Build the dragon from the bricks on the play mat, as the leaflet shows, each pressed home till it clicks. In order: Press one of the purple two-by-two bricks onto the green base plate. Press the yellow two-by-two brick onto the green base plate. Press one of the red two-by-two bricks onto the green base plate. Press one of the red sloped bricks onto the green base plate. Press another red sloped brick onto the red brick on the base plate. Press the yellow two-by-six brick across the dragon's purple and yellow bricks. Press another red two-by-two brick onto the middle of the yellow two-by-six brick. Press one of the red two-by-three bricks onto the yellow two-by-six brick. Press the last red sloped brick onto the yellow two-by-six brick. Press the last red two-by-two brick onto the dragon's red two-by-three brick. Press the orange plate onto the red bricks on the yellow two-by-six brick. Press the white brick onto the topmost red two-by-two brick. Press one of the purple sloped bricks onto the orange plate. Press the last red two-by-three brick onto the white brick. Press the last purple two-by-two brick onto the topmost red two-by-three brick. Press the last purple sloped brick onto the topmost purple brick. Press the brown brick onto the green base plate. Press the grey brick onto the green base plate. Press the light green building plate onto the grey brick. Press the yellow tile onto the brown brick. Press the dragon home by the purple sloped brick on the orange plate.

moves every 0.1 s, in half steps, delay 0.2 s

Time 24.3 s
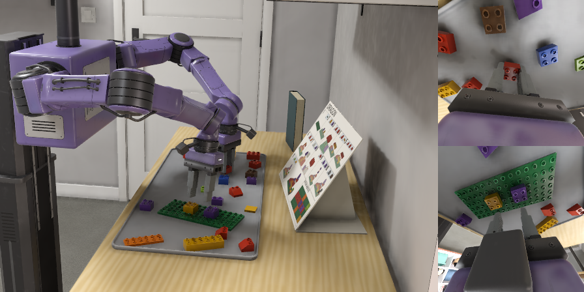C518 R496647583490599486582500443042e459562526 L514657671500600500438500421031e470566732

R574498398507546493500e473510462 L495452387502492500500
R574506398505546490500e480518470 L494466375500492500500
R574510398505546490500 L494474369500492500500
R570516403505546490500 L493482367500492500500
R565520409505546490500 L493486365498492500500
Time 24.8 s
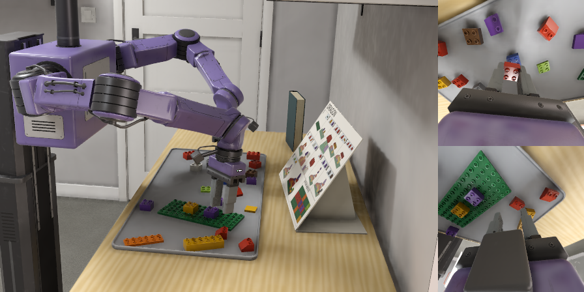C518 R509645564491599494562500422042e453563517 L514647654500600501442501419031e477562722

R554528424505546490500 L493492365498492500500
R545532439503546490500 L493496365498492500500
R531532460503538490500 L493498365498492500500
R518528477501530492500 L493502365498492500500
R509518491 L493504367498492500500
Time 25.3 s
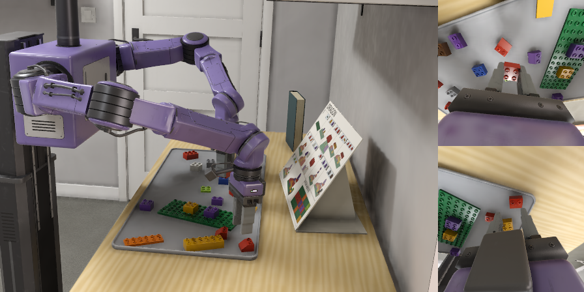C518 R523650546497600499531500405042e451567515 L512645624500600501447500415031e486562701

L493508367500492498500
L494512373500490498500
L494518379498490498500
L496522397498492498500
L497526417498492500500
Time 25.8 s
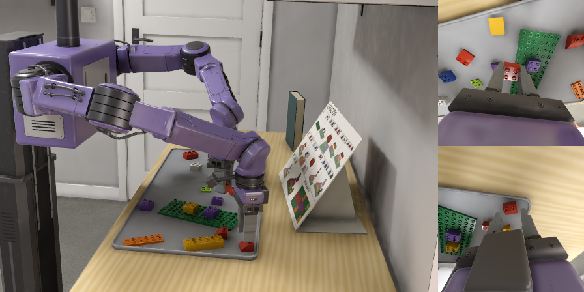C518 R524653544500600500521500402042e451568515 L511646597499600501453501412031e487566675

L498528446
L501526468498494500500
L501518488
L502510496500498498500
hold
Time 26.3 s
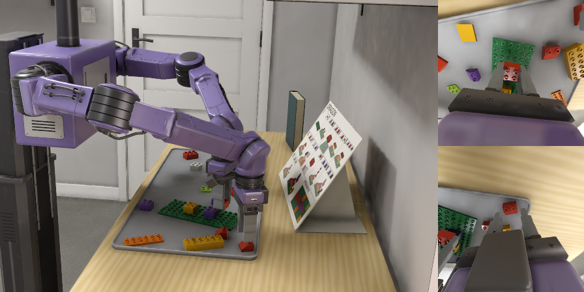C518 R524653544500600500521500402042e451568515 L510651583499600500457500410031e484572659

R498500500
hold
R500500500500502500500
R500500500
hold
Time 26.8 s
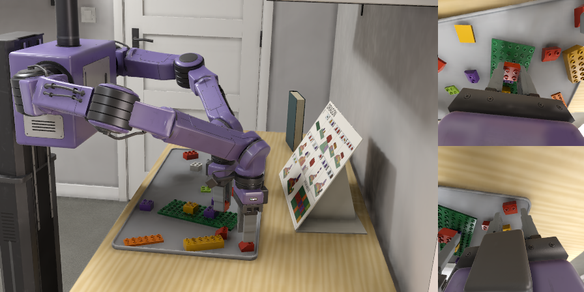C518 R524653544500600500521500402042e451568515 L510652583500600500458500409031e483573658

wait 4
L502510500
L504520500
L504528500
L502530500498500500500
L500524500
